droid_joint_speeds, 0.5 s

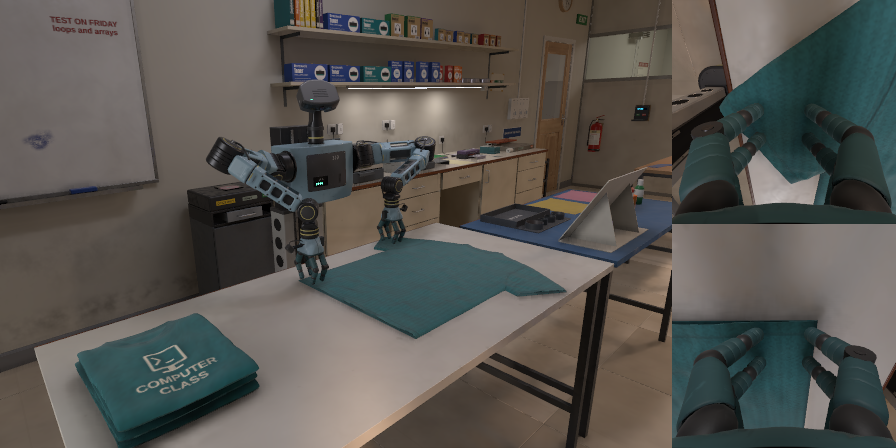R joints -47 121 22 123 -87 55 50, 383 -292 802, 0 1 -100, -100 0 0, 42, tips 19 -29 131, 19 29 131, -19 29 131, -19 -29 131. L joints 103 62 -127 143 -107 70 82, 286 190 800, 0 0 -100, 100 0 0, 42, tips 19 29 131, 19 -29 131, -19 -29 131, -19 29 131. Torso joints 626. Base. Camera 1452 -1068 1346, -74 61 -27, 64 77 -3

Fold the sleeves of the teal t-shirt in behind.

[-0.03, 0.01, 0.00, -0.01, -0.01, -0.02, 0.00, 0.62, 0.000, 0.000, 0.000, 0.000, 0.000, 0.000, 0.000, 0.000, 0.000, 0.000, 0.000, 0.000, -0.02, -0.01, -0.01, -0.01, -0.02, -0.01, 0.01, 0.63, 0.000, 0.000, 0.000, 0.000, 0.000, 0.000, 0.000, 0.000, 0.000, 0.000, 0.000, 0.000, 0.000, 0.000, 0.000, 0.000]
